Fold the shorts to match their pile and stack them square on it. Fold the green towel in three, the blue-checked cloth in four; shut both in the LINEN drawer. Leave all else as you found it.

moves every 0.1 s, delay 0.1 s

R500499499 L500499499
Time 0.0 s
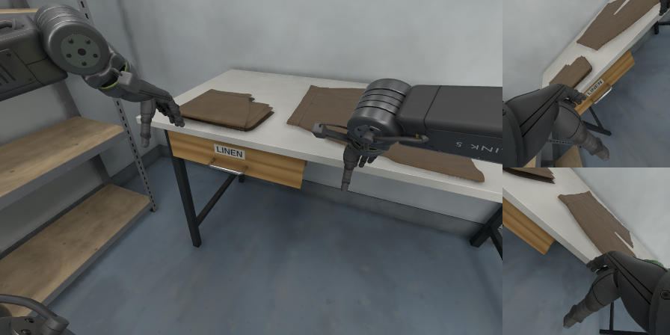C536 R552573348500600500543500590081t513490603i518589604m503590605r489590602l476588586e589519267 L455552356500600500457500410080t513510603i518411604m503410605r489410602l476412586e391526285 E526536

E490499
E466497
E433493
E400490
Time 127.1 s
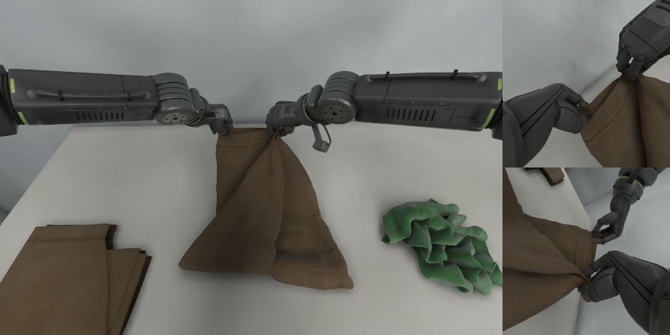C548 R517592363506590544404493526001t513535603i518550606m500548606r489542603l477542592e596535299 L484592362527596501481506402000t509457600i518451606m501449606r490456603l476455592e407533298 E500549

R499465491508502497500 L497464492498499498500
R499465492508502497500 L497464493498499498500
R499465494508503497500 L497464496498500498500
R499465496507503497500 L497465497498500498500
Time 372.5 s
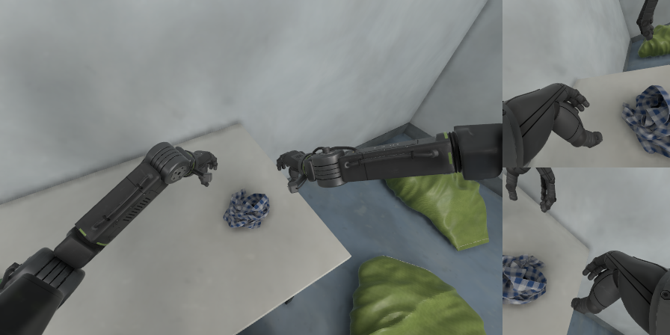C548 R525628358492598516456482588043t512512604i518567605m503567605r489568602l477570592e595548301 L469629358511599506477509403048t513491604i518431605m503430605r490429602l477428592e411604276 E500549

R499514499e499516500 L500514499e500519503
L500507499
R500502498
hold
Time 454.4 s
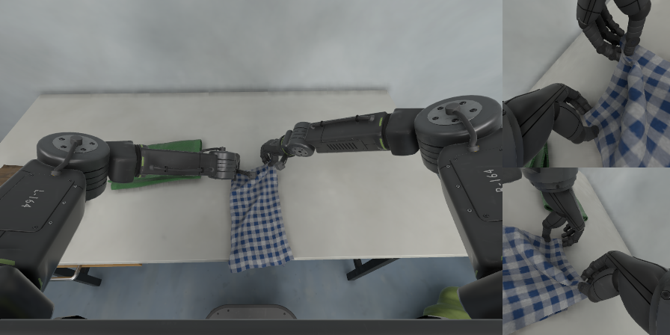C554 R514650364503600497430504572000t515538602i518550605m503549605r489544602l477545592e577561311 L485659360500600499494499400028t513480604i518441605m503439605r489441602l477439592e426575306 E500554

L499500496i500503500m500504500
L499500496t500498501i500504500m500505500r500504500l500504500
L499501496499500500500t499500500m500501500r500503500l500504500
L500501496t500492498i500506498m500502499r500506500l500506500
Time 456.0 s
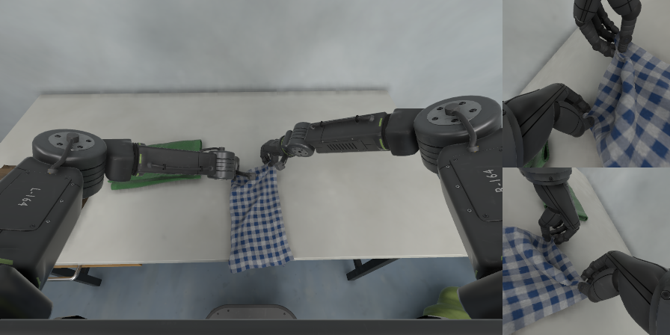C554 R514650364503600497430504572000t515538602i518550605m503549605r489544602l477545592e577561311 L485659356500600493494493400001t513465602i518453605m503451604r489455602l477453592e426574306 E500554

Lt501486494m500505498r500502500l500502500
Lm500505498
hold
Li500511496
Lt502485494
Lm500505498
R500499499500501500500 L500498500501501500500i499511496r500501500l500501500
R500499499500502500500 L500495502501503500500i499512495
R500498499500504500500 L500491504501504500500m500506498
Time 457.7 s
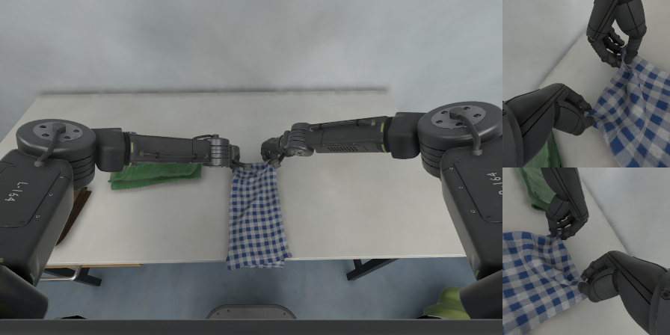C554 R514649365501600498438502579000t515538602i518550605m503549605r489544602l477545592e578562310 L485651362499600497483497402000t514464602i519453606m503455604r489459602l477457592e423569307 E500554

R499497502501504501500 L500489511503504500500
R499497502501504501500 L500489512502504500500
R499496502501505500500 L499490512501504500500
R499496502501505500500 L499490512501504500500
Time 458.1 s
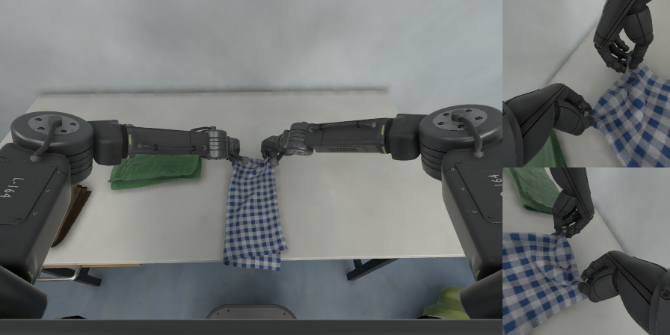C554 R514647366500600500443500582000t515538602i518550605m503549605r489544602l477545592e579563309 L484647367500600500478500403000t513464602i519453606m503455604r489459602l477457592e424566307 E500554

R499496502500505500500 L499490512501503500500
R499495503500504500500 L500491512500503500500
R500495503500504500500 L500491512500503500500
R500495503500504500500 L500491511500503500500
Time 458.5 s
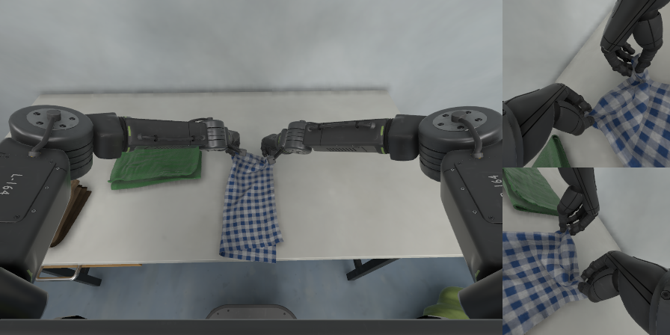C554 R514646368500600500448500585000t515538602i518550605m503549605r489544602l477545592e578564309 L484644371500600500473500404000t513464602i519453606m503455604r489459602l477457592e425564308 E500554

R500496502500504500500 L500492510501502500500
R499497501500503500500 L500494508501502499500
R499497500 L500496505
L500497502500501500500
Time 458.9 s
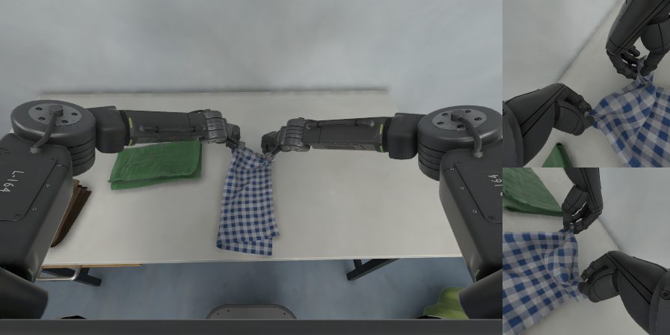C554 R514645369500600500451500587000t515538602i518550605m503549605r489544602l477545592e578564309 L484642375500600500471500404000t513464602i519453606m503455604r489459602l477457592e426563309 E500554

R500498499501501500500 L500498500
hold
hold
hold
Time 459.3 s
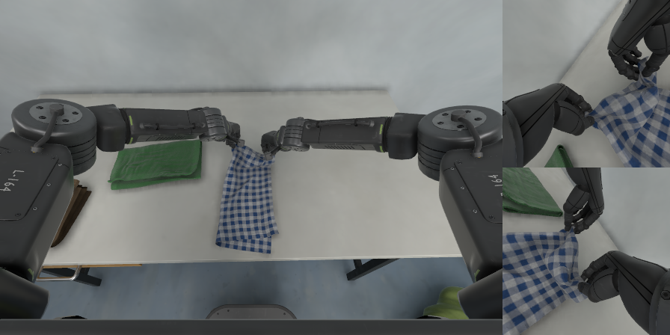C554 R513645369500600500453500588000t515538602i518550605m503549605r489544602l477545592e578564309 L484641376500600500470500405000t513464602i519453606m503455604r489459602l477457592e427562309 E500554

R501501500
R502503502500499500500
R503506505501499500500
R504507506502498501500
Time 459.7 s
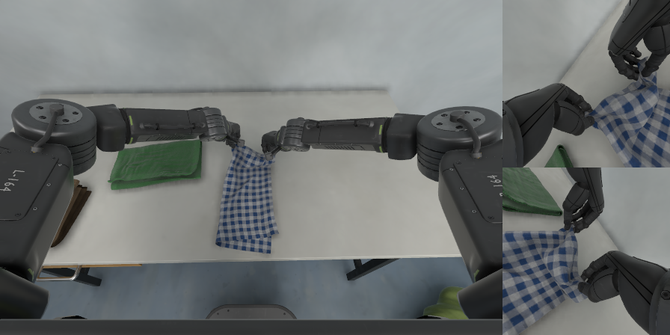C554 R514645370500600500452500588000t515538602i518550605m503549605r489544602l477545592e578564309 L484641376500600500470500405000t513464602i519453606m503455604r489459602l477457592e427562309 E500554

R504509506
R504509506502498501500 Lm501503499
R504510506502498501500
R504510506501497500500
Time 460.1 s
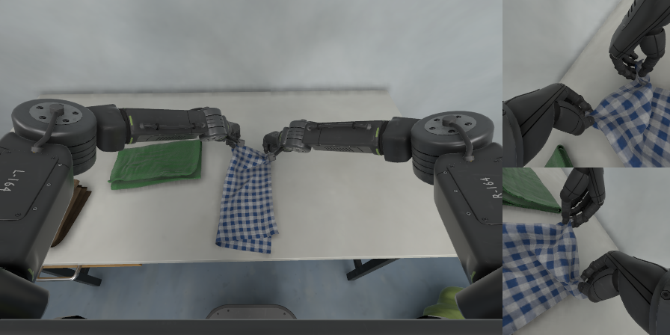C554 R515649373499600502450497587000t515538602i518550605m503549605r489544602l477545592e577566309 L484641376500600500470500405000t514464602i519453606m503455604r489459602l477457592e427562309 E500554

R504510504501497500500
R503509503
R503507501500498500500 Lr500501500
R502505500
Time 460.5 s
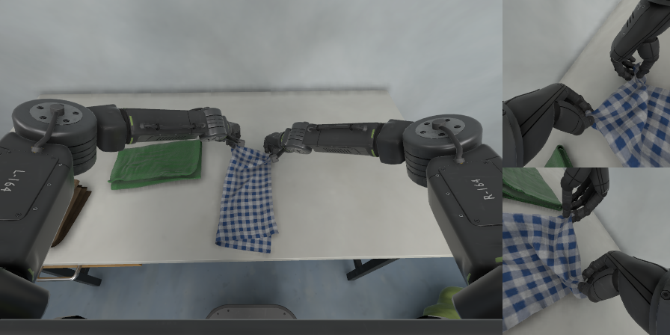C554 R516652375498600503448496585000t515538602i519550605m503548605r489544602l477545592e575568309 L484641376500600500470500405000t514464602i519452606m504455604r489459602l477457592e427562309 E500554

R502502500i498488496
hold
Rm500495498
Rt500512495
Rl500499500
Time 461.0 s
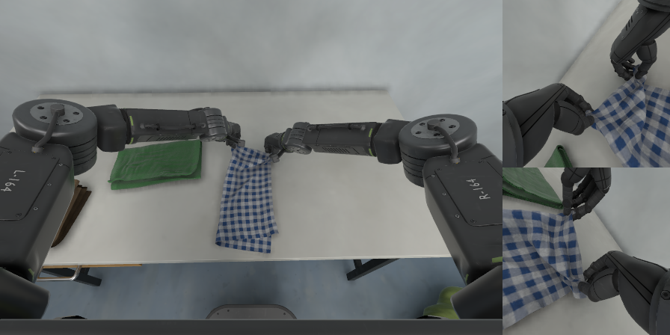C554 R516653375498600503447497584000t515538602i517551606m503548605r489544602l477545592e574568310 L484641376500600500470500405000t514463602i519452606m504455604r489460602l477457592e427562309 E500554

Rm501495498r500499500
R501500498t500511495
R500500498t499510496i500487496
Rt499505498i500490497m500496499r500501500l500502500
R500500499t498496501i500496499m500500499r500506500l500505500
R500500499t497489502i500501499m500504500r501508500l500507500
R500499500t497490502i500500499m500503500 Ll500501500
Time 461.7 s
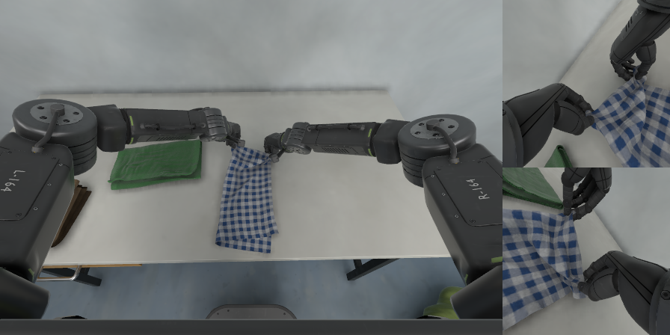C554 R516653375498600503447497584000t515537602i517551606m503548605r489545602l477547592e573568310 L484641376500600500470500405000t514463602i519452606m504455604r489460602l477457592e427562309 E500554

R499499501t498487502i501505500m500506501r500508500l500506500e494498502 Lt501485494
R499498502t499495501i500503500m500502500r500504500e492496503
R499498502t500494500i500506500m500506500r500506500l500507500
R500498502t500499500i500501500m500501500r500501500l500503500 Li497514494m500504498
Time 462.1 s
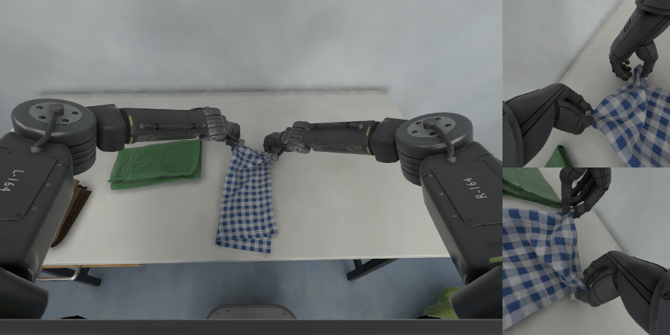C554 R516653376498600503447497585017t512524605i518553605m503554606r490554602l477554592e572568310 L484641376500600500470500405000t514463603i519452606m504455604r489460602l477458592e427562309 E500554

R502495507500499500500t500494500i500506500m500506500r500506500l500507500e494501501
R504492511500498500500t500498500i500502500m500502500r500502500l500502500e495503501 Lt502485493i498515494
R505488513501497500500t500494500i500506500m500506500r500506500l500506500
R507485512501496500500t500499500i500501500m500501500r500501500l500501500
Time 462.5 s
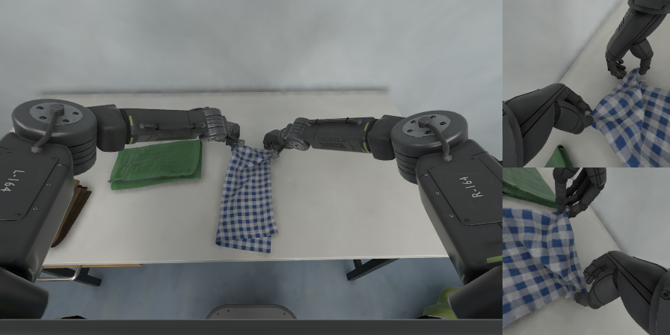C554 R516653378498600503446497584024t512521605i518558605m503558605r490558602l477560592e571568311 L484641376500600500470500405000t512463603i517452606m503455604r489460602l477458592e427562309 E500554

R508483507501496501500t500496500i500504500m500504500r500504500l500504500
R509483502501496501500t500498500i500501500m500501500r500501500l500502500
R510483498501495501500t500497500i500503500m500503500r500503500l500503500
R510483496501495500500
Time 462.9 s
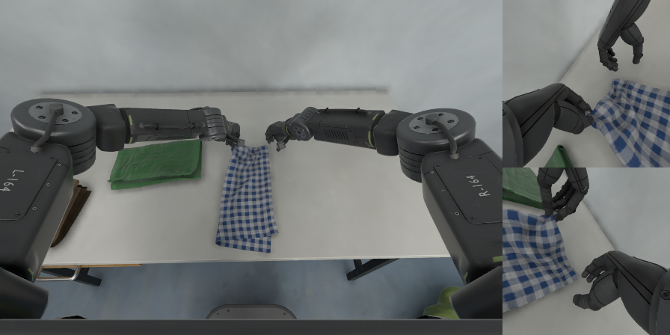C554 R519647383497600503442496581032t512517605i518562605m503562606r490562602l476564592e573566310 L484641376500600500470500405000t513463603i518452606m503455604r489460602l477458592e427562309 E500554

R511482495501495500500t500498500i500502500m500502500r500502500l500502500
R511482494501495501500m500502500
R512480493501495501500t501498500i500501500r500501500
R513480492501495501500i500502500r500502500l500501500
